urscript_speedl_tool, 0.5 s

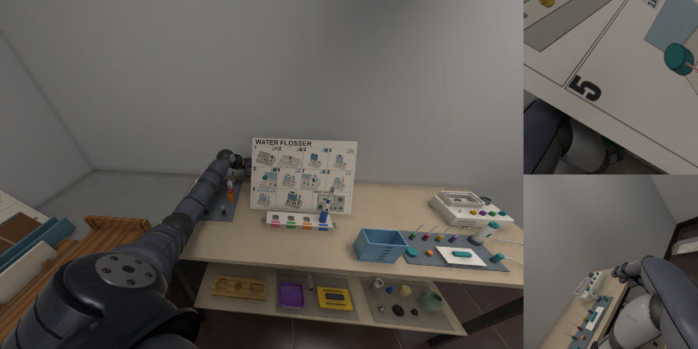R 550 278 -127, -14 21 97, 99 -3 15, 96, tips 15 -12 123, 21 106 124, 4 106 125, -13 107 122, -28 104 102. L -25 515 693, 17 97 20, -70 26 -66, 10, tips 16 -28 124, 16 -62 125, 7 -45 63, -10 -42 56, -22 -41 51. Base. Head 36 36. Camera 568, 0 59 81, 100 0 0

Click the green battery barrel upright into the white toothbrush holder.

speedl(in_tool([0.000, 0.000, 0.000, 0.00, 0.00, 0.00]), a=5) # right
rq_move(0) # right
set_thumb([0.000, 0.000, 0.000]) # right
set_index([0.000, 0.000, 0.000]) # right
set_middle([0.000, 0.000, 0.000]) # right
set_ring([0.000, 0.000, 0.000]) # right
set_little([0.000, 0.000, 0.000]) # right
speedl(in_tool([-0.021, 0.040, -0.072, 0.00, 0.00, 0.00]), a=5) # left
rq_move(255) # left
set_thumb([0.000, 0.000, 0.000]) # left
set_index([0.000, 0.000, 0.000]) # left
set_middle([0.000, 0.000, 0.000]) # left
set_ring([0.000, 0.000, 0.000]) # left
set_little([0.000, 0.000, 0.000]) # left
set_base([0.000, 0.000, 0.000])
set_head([0.00, 0.00])
